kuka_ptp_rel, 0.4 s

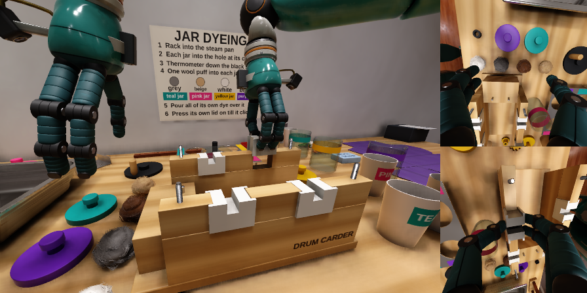R joints 94 51 -73 83 106 -98 -128, 475 -160 998, -23 1 -97, -97 -2 23, 21, tips 0 -19 145, 12 19 146, -12 19 146. L joints 106 48 -81 104 -81 92 79, 432 95 1024, 6 15 -99, 100 3 6, 114, tips 0 66 146, 12 -65 146, -12 -65 146. Torso joints 480. Base. Head -12 17. Camera 200 -19 1080, 93 -20 -30, -20 -98 0

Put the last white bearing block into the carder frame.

R: PTP_REL {A1 -0.65, A2 -0.16, A3 -0.12, A4 0.09, A5 -0.51, A6 0.55, A7 -0.07}
R: GRIP(7.0)
L: GRIP(113.8)
